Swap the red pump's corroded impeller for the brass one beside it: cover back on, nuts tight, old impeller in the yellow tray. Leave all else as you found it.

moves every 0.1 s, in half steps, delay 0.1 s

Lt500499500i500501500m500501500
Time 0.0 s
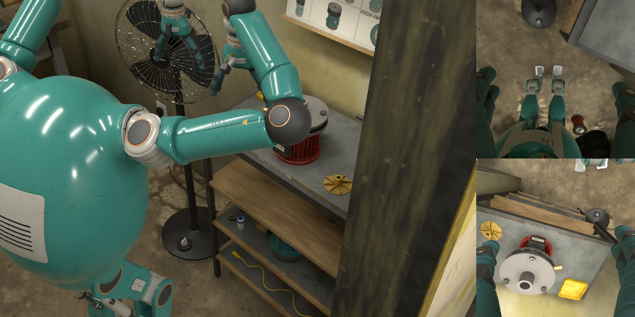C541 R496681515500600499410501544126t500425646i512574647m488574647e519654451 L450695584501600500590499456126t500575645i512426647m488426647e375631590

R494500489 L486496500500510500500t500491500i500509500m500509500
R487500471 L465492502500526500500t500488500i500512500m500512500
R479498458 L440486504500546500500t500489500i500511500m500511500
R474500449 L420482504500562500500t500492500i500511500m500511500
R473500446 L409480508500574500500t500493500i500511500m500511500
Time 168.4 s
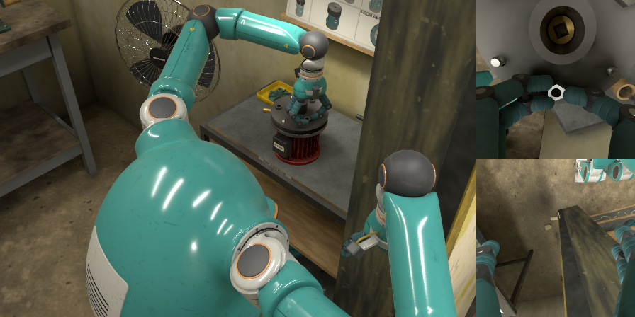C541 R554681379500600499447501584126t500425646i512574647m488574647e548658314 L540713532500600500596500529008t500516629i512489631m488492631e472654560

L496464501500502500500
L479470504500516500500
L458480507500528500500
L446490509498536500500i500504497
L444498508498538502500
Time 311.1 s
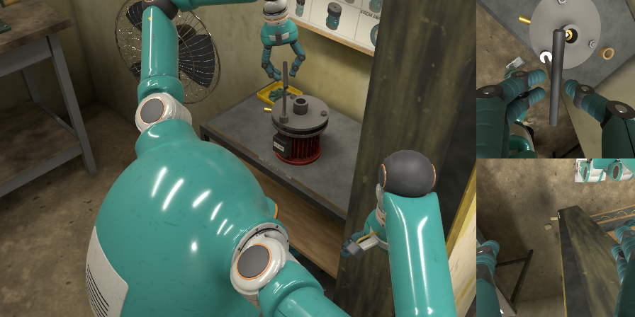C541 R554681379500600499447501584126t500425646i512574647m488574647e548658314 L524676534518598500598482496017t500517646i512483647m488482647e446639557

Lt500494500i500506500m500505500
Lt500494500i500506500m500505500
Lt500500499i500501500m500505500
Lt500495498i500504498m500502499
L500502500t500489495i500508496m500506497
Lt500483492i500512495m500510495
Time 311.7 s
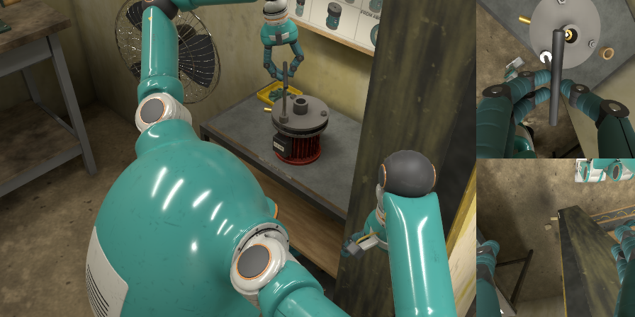C541 R554681379500600499447501584126t500425646i512574647m488574647e548658314 L524677534518598500598482496007t500512646i512488647m488487646e446639557

Lt500482491i500513494m500512495
Lt500483492
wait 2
L500482500i500513495
L497464504500496500500
L493460519500478500500
L485466540500454502500
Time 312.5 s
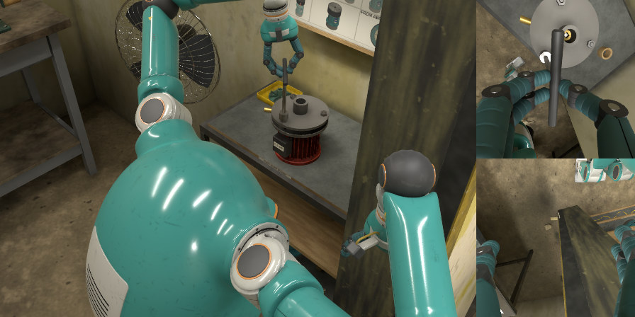C541 R554681379500600499447501585126t500425646i512574647m488574647e548658314 L523672535517598500598483500006t500511645i512488647m488487646e446638556

L483470564500428502500e489492494
L486474577500410502500e495490493
L512480573502406502500e521486494
L540486562502412502500e550480493
L560492549502422500500e565478489
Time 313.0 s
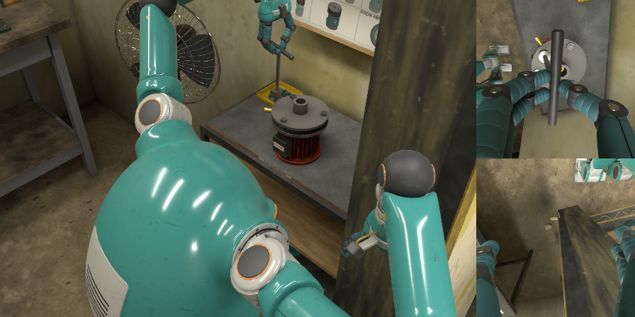C541 R553681379500600499447501585126t500425646i512574647m488574647e548658314 L523665553512599510573485566006t500511645i512488647m488487646e449635555

L564498540502434498500e568480485
L548502527502454498500
L530502515502470498500
L513506508502484498500
L506510503
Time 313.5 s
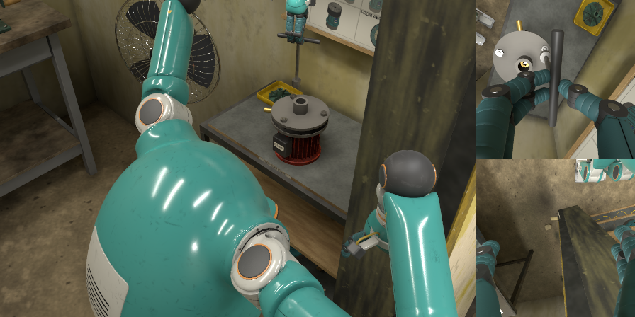C541 R554681379500600499447501585126t500425646i512574647m488574647e548658314 L535665561506599515535484592006t500511645i512488647m488487646e461632552

L502506500500498500500
hold
hold
L492512499500506500500
L484524499500508500500
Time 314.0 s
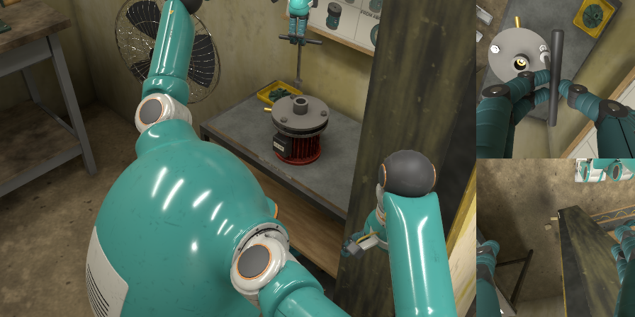C541 R554681379500600499447501584126t500425646i512574647m488574647e548658314 L535667562506599515534484593006t500511645i512488647m488487646e461633553

L486526502500506500500
L492524501500504500500
L498520500
L500516500
L500514500
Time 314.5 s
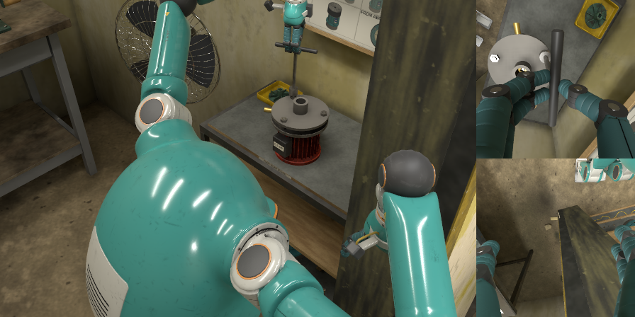C541 R554681379500600499447501585126t500425646i512574647m488574647e548658314 L533674562506599515538484591006t500511645i512488647m488487646e457635555

L500512500
hold
hold
hold
L498500500t500492497i500507498m500506498
Lt500501500i500501500m500501500
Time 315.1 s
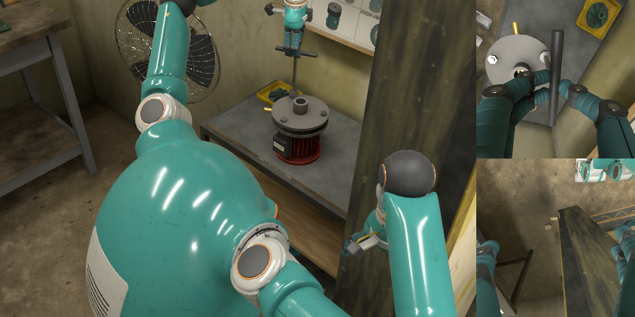C541 R554681379500600499447501585126t500425646i512574647m488574647e548658314 L533676562506599515538484591006t500511645i512488647m488487646e457636555

Lt500501500i500499500m500499500
Lt500502500i500497500m500497500
Lt500503499i500496499m500496499
Lt500506499i500495499m500495499
Lt500505500i500497500m500497500
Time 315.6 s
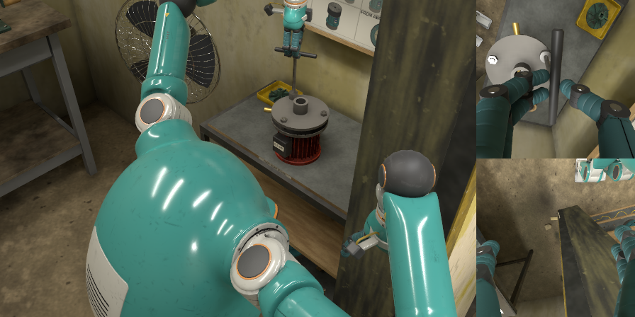C541 R554681379500600499447501584126t500425646i512574647m488574647e548658314 L533676562506599515538484591014t500515645i512484647m488484646e457636555

hold
L502502498497512504500t500508500i500493500m500493500
L505504497493532507500t500513500i500488500m500489500
L505506497488554510500t500511500m500490500
L505508497485574514500
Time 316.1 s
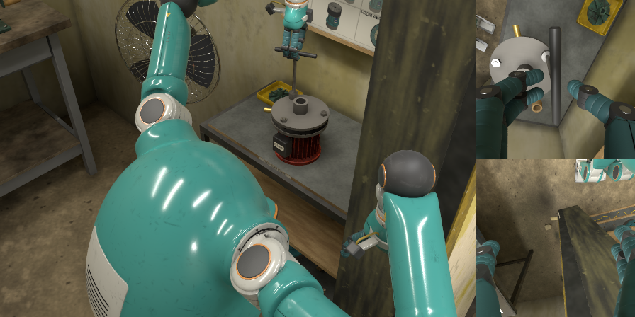C541 R554681379500600499447501584126t500425646i512574647m488574647e548658314 L533676561505599511553488584036t500527645i512474647m488474646e459637555

L502508498488588512500e518506501
L500506498490596508500e510506502
L498502498495600505500
L498500500498602502500
L498502502498602502500
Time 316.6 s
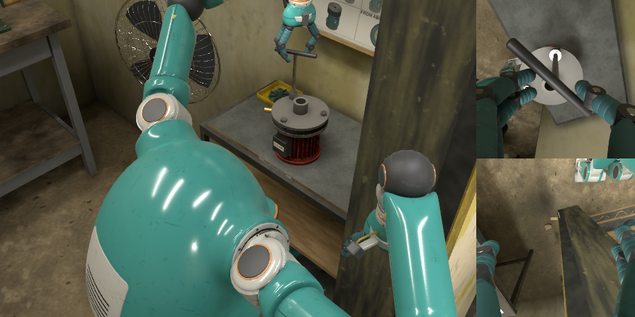C541 R554681379500600499447501584126t500425646i512574647m488574647e548658314 L533678560500600501599500515044t500531646i512470647m488471646e462640557

L496500501498602502500e499508504
L496500501498600500500i500501500
L496500501498600500500
L496500501500590500500i500502499e496502501
L498498502500570500500i500503499
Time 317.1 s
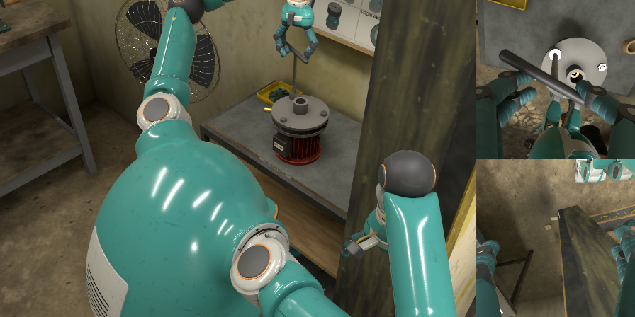C541 R554681379500600499447501584126t500425646i512574647m488574647e548659314 L532678561500600500571500430046t500533646i512468647m488470646e461642558

L498498500500546500500t500498500
L498500500500522500500i500503499
Lt500493499i500505499m500504500
Lt500489498i500508499m500507499
Lt500487497i500510498m500508498
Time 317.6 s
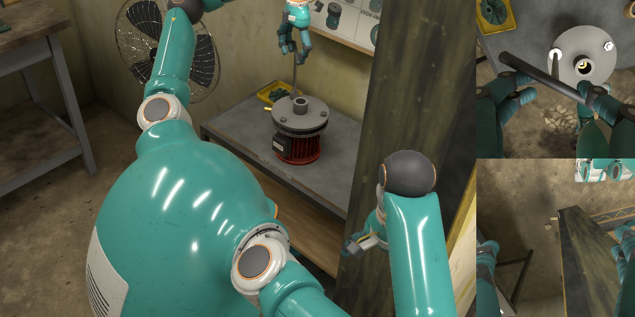C541 R554681379500600499447501585126t500425646i512574647m488574647e548659314 L532678561500600500551500414045t500533646i512468647m488472646e461642558

L500498500500514500500t500489497i500509498m500504499
L498498502500528500500t500493498i500508499m500499500
L498498502500534500500t500495499i500507499m500497501
L498498502500534500500t500496499i500506499m500496501
L498498502500526500500t500496499
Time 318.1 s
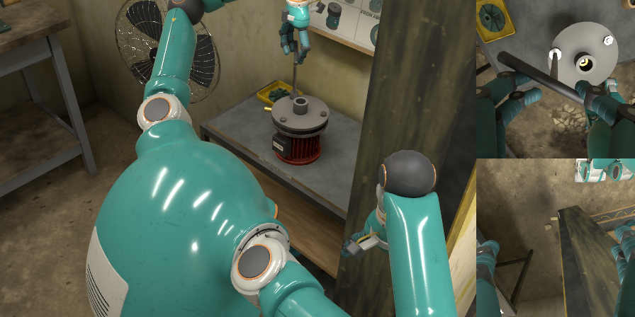C541 R554681379500600499447501584126t500425646i512574647m488574647e548659314 L532678561500600500536500407043t500532645i512467647m488476646e461643558

Lt500497499i500505499m500497500
Lt500496499
Lt500493499i500507499m500501500
Lt500490498i500509498m500504499
L500498500498494498500i500508499m500503500
L502496502499470494500t500495499i500505499m500499500
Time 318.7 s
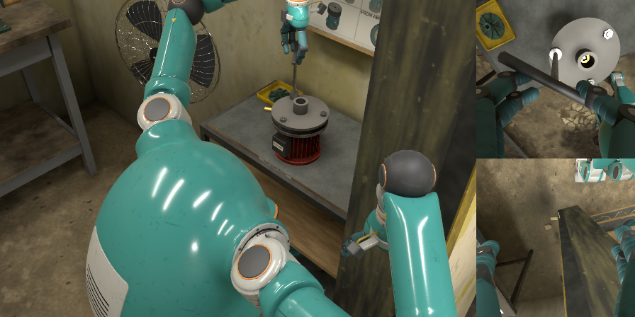C541 R554681379500600499447501584126t500425646i512574647m488574647e548659314 L532678561500600500534500406043t500531645i512468647m488475646e461643558

L501496506498442489500t500501500i500502500m500494501
L503494507494420487500t500504501i500499500m500493501e478494500
L503496507492410486500
L503498507490408488500t500502500
L503500509488418490500
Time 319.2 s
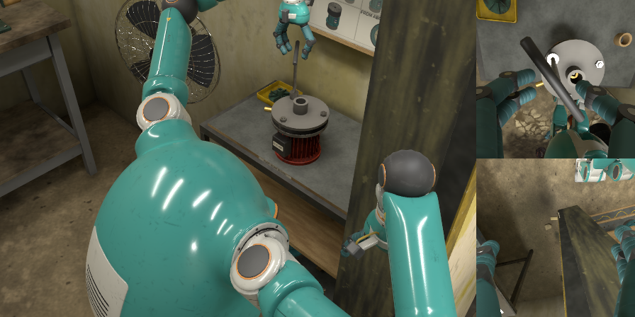C541 R553681379500600499447501584126t500425646i512574647m488574647e548658314 L533677563511599499583490445047t500533646i512469647m488469647e456642559

L503498507489434492500
L502498502493458495500
hold
hold
L500498500500500500500
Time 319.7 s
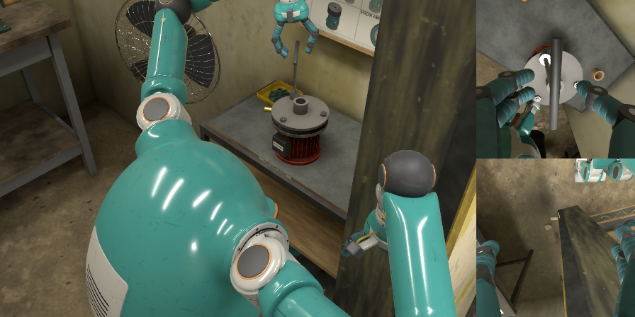C541 R554681379500600499447501585126t500425646i512574647m488574647e548658314 L533677564517598497597483484047t500533645i512468647m488469647e453643559

hold
L500500500
L498500498
L497500493500498500500
L495498491t500495500i500505500m500505500
L497500493500498500500
Lt500495500i500505500m500505500
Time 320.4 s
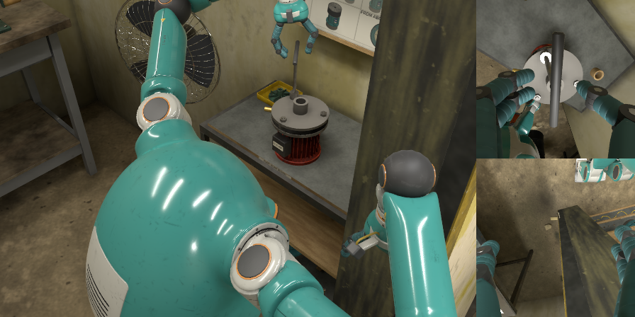C541 R554681379500600499447501584126t500425646i512574647m488574647e548658314 L533676562517598497597483486043t500531645i512470647m488471647e453643559

Lt500495500i500505500m500505500
L500500502t500495500i500505500m500505500
Lt500495500i500505500m500505500
Lt500495500i500505500m500505500
Lt500495500i500505500m500505500
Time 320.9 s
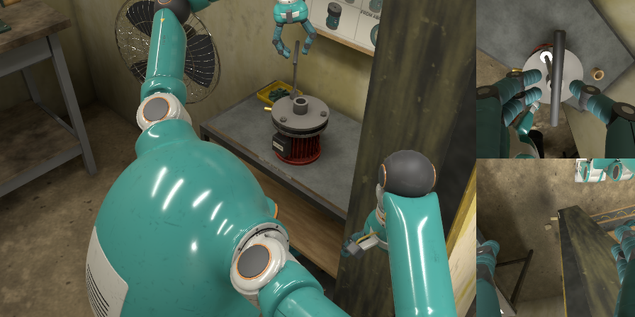C541 R554681379500600499447501584126t500425646i512574647m488574647e548658314 L533676562517598497597483486028t500523645i512478647m488478647e453643559

Lt500495500i500505500m500505500
Lt500495500i500505500m500505500
Lt500495500i500505500m500505500
Lt500495500i500505500m500505500
Lt500495500i500505500m500505500
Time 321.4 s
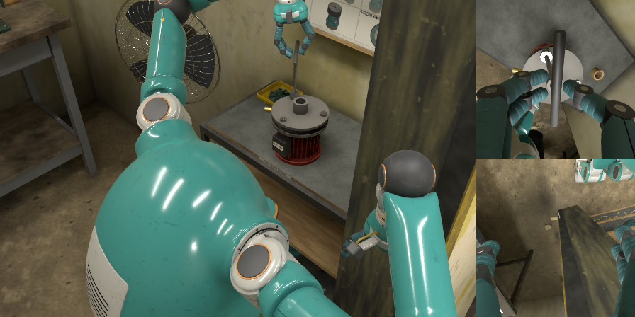C541 R554681379500600499447501584126t500425646i512574647m488574647e548658314 L533676562517598497597483486013t500516645i512485647m488485647e453643559

Lt500495500i500505500m500505500
Lt500501500i500506500m500501500
Lt500494497i500504498m500504498
Lt500488494i500508496m500509496
Lt500482492i500511495m500512495
Li500511495
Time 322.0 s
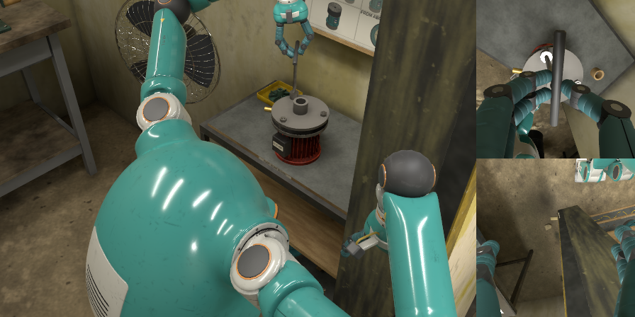C541 R554681379500600499447501584126t500425646i512574647m488574647e548658314 L533677562517599497597483486006t500512645i512489647m488489646e453643559

hold
Lt500485493i500512495
Lm500512495
hold
L500490500
L500474500
L509464497500490500500e514482490
L523466494500472502500e529478487
L543472489502448502500e547476484
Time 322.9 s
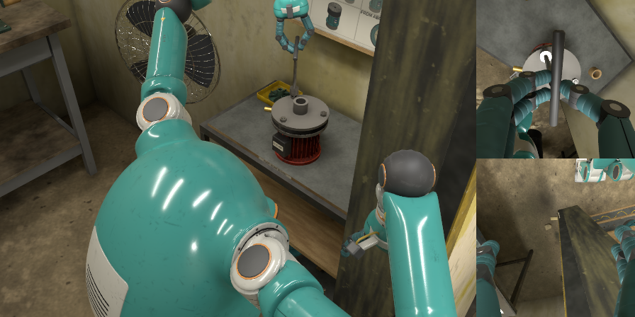C541 R553681379500600499447501584126t500425646i512574647m488574647e548659314 L534671562517599498598483492006t500512645i512489647m488489646e456640557

L559476486502424502500e563470477
L564482481502412502500e570468470
L560486472502408502500e567472467
L550486460500406500500e559474466
L537488450500406498500e549472464
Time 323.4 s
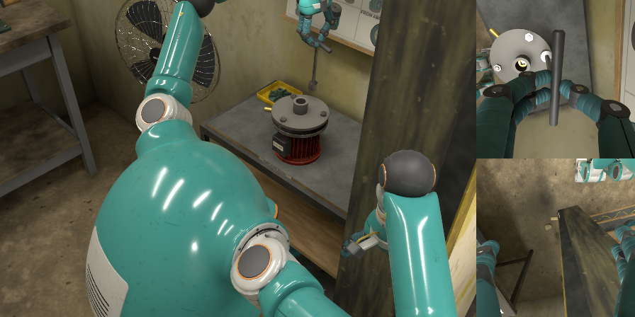C541 R554681379500600499447501584126t500425646i512574647m488574647e548658314 L549666557512599509578485561006t500512645i512489647m488489646e474632549

L526494444502410500500e543474463
L520494443502418498500
L515500452502436498500
L508502469502458498500
L503506484500476500500
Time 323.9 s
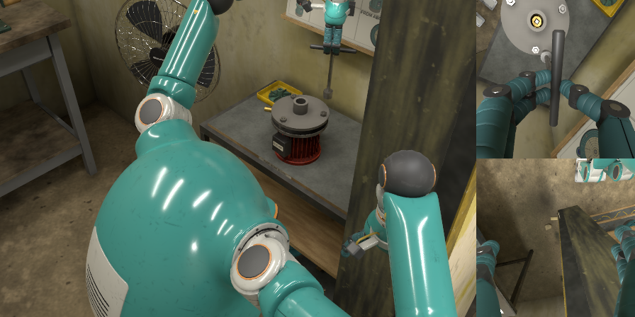C541 R554681379500600499447501584126t500425646i512574647m488574647e548658314 L555665543503599516518484597006t500512645i512489647m488489646e482627541

L501510492500488500500
L501508496
hold
hold
L491508494498506500500
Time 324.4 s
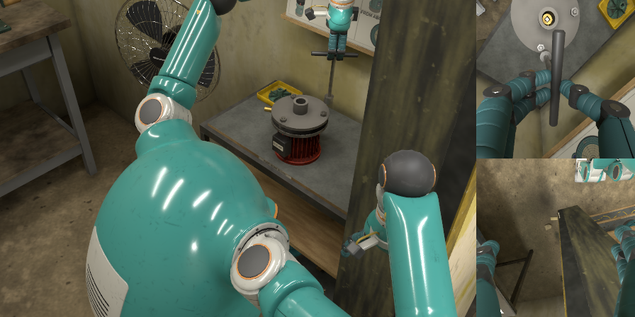C541 R554681379500600499447501584126t500425646i512574647m488574647e548658314 L556667541502599516510484598006t500512645i512489647m488489646e483627541

L484520487500512500500
L484524487500510500500
L491524492500506500500
L496522497
L500518500
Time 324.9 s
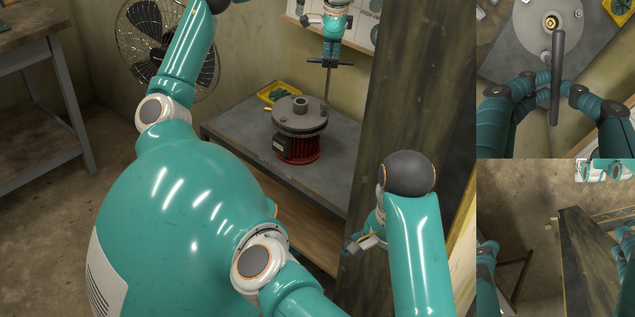C541 R553681379500600499447501585126t500425646i512574647m488574647e548658314 L553672539503599516517484597006t500512645i512489647m488489646e479629544

L500514500
L500512500
hold
hold
hold
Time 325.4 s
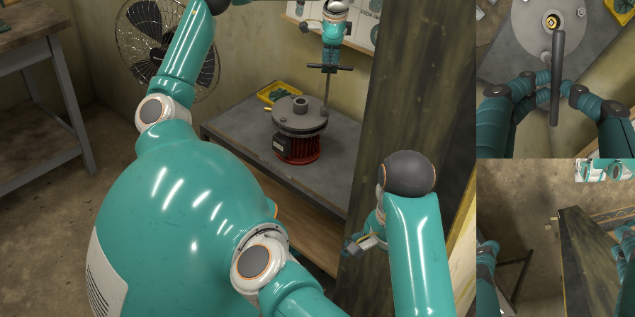C541 R554681379500600499447501584126t500425646i512574647m488574647e548658314 L553675539503599516517484597006t500512645i512489646m488489646e479629545

hold
L500490500
L504474501
L510462502498500500500
L514460502
L514472502500500502500
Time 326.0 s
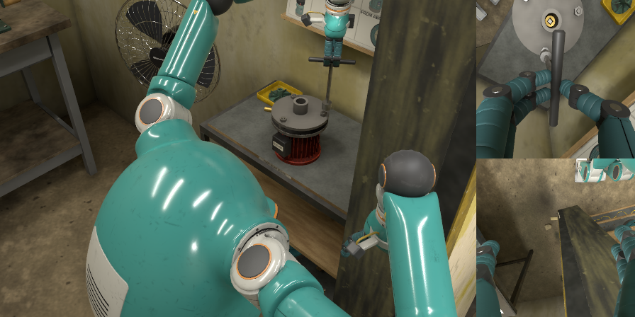C541 R554681379500600499447501584126t500425646i512574647m488574647e548658314 L555668540503599515517485597006t500512645i512489647m488489646e482628543

L510488502
L506498503500500500500
L502498502
hold
hold
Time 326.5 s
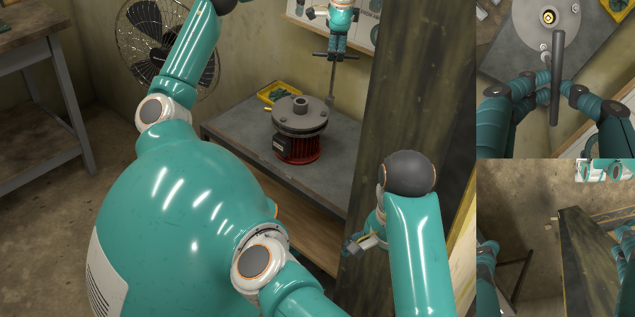C541 R554681379500600499447501584126t500425646i512574647m488574647e548658314 L556667540502599515517485597006t500512645i512489647m488489646e483628541

L490510498
L482520499
L484524499
L490524500e486502508
L496522499
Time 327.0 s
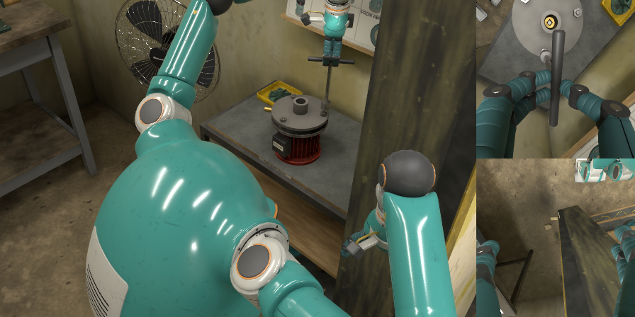C541 R553681379500600499447501584126t500425646i512574647m488574647e548658314 L553672540503599515517485597006t500512645i512489647m488489646e480628544

L498516500
L500514500
L500512500
L500506500
hold
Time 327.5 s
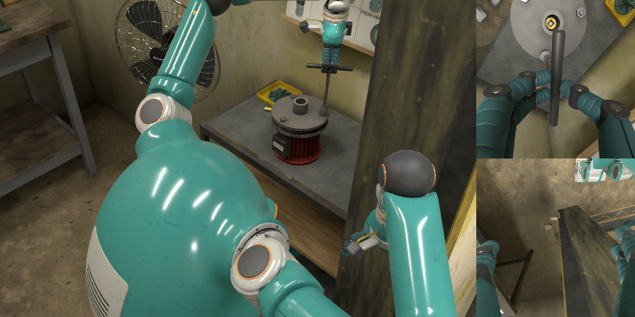C541 R554681379500600499447501585126t500425646i512574647m488574647e548659314 L553675540502599515517485597006t500512645i512489647m488489646e479629545

hold
L500500500t500493497i500507497m500506498
Lt500501500i500501500m500501500
Lt500501500i500498500m500499500
Lt500502500i500497500m500497500
Lt500503500i500496500m500496500
Lt500504500i500495500m500495500
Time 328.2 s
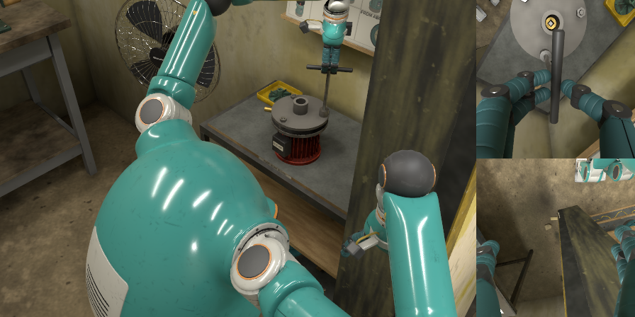C541 R554681379500600499447501584126t500425646i512574647m488574647e548658314 L553675540502599515517485597012t500515645i512486647m488486647e479629545

hold
Lt500502500
hold
Lt500501500
L500502498498512502500t500508500i500492500m500492500
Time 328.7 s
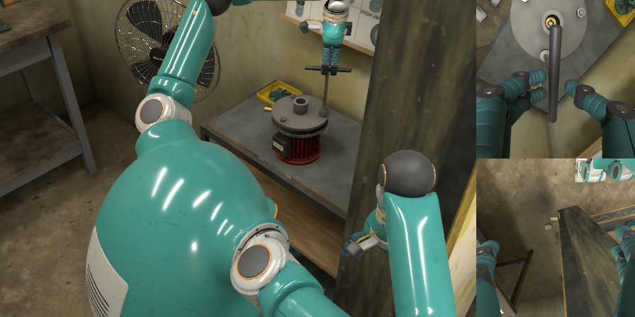C541 R554681379500600499447501584126t500425646i512574647m488574647e548658314 L553675540502599515517485597019t500519645i512482647m488482647e480629545

L503506496491532505500t500512500i500488500m500488500
L502508498486554508500
L502508498484576509500t500506500
L503506496486590508500
L500506498491596506500e505514507
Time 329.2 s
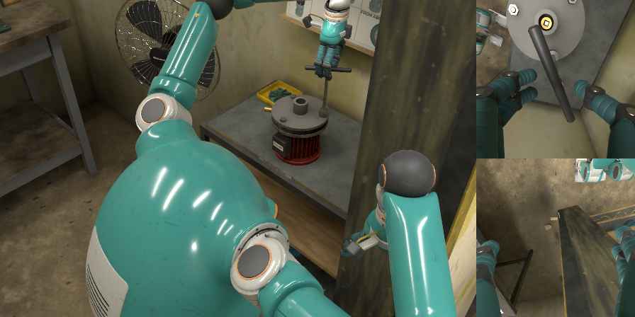C541 R554681379500600499447501584126t500425646i512574647m488574647e548659314 L554677539501600503567497574043t500531646i512470647m488471647e481634548

L498504500493600503500
L496502499496600501500
L496500499498600502500
L496500499498602502500
L496500499498600500500
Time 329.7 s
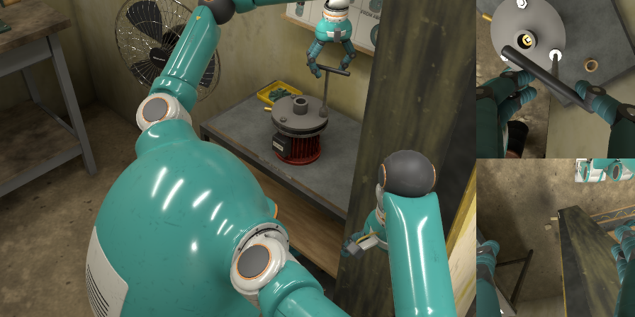C541 R554681379500600499447501584126t500425646i512574647m488574647e548658314 L553678539500600500599500489044t500531646i512470647m488470647e482638550

L496500501500598500500e497508506
L496500501500588500500
L498500500500570500500i500501499
L498500500500544500500i500502499
L498498500500520500500
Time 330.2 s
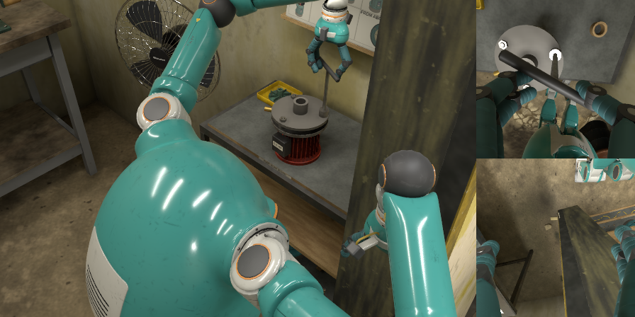C541 R554681379500600499447501584126t500425646i512574647m488574647e548658314 L552678539500600500569500428046t500532646i512468647m488470647e482641551

L500498500i500504499
Lt500498499
Li500504499
L500498500500514500500i500505499
L500498502500532500500t500497500
L500498502500542500500t500498500i500503500
